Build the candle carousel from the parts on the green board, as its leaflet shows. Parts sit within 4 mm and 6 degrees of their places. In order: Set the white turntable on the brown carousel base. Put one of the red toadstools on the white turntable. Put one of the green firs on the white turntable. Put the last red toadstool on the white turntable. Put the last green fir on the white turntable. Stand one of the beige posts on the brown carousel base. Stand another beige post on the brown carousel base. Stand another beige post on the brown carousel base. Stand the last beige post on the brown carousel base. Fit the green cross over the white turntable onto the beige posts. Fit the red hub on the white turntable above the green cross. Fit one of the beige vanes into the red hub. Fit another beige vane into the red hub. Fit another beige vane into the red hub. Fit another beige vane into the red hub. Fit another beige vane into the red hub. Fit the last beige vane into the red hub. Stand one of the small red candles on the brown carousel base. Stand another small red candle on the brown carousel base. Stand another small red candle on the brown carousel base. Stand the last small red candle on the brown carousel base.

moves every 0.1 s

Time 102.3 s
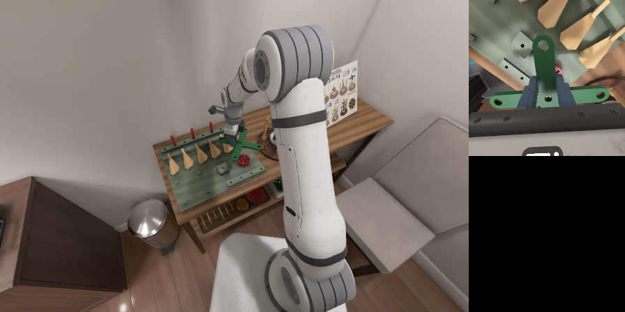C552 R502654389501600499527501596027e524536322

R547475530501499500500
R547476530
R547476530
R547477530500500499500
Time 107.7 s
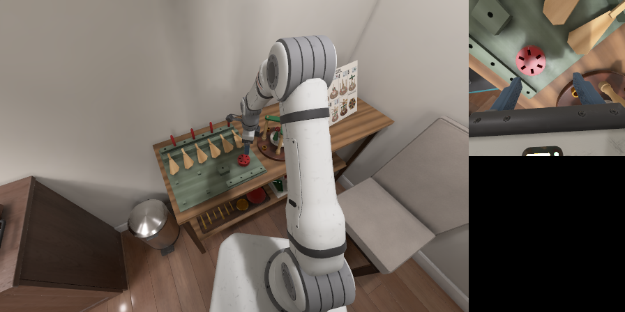C552 R516670392501600501518499598080e529543331

R489529482499500501500
R493520490
R496512495
R499507498
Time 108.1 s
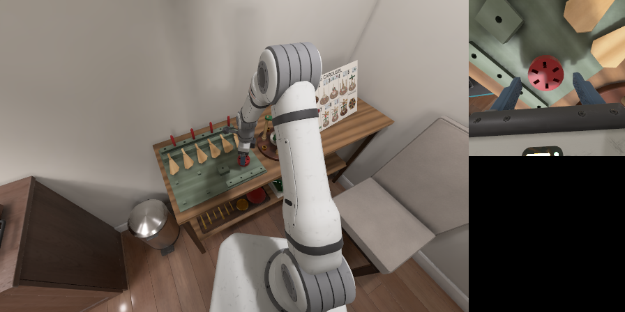C552 R512680387500600500518500598080e526546333

R500503499
hold
hold
R500507500
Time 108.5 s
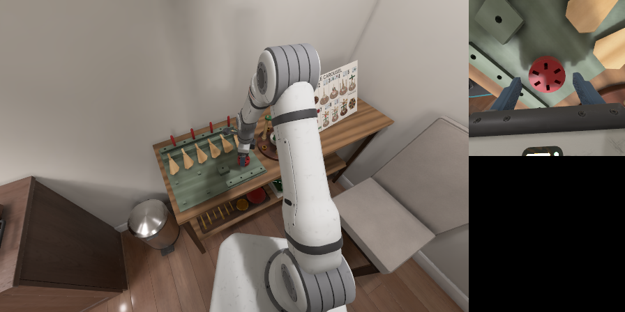C552 R512681387500600500518500598080e525547334

R500515500
R500517500
R500514500500500500488
R500509500
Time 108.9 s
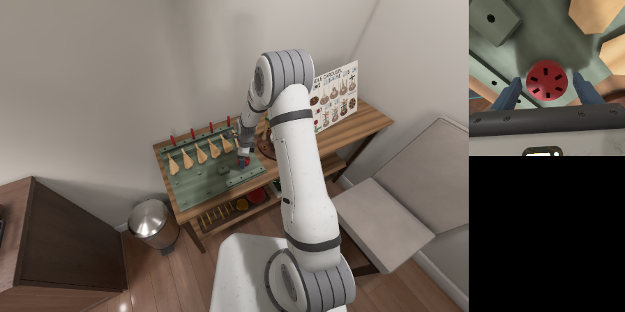C552 R512687387500600500518500598080e525551337

R500505500
R500502500
hold
R500500500500500500487
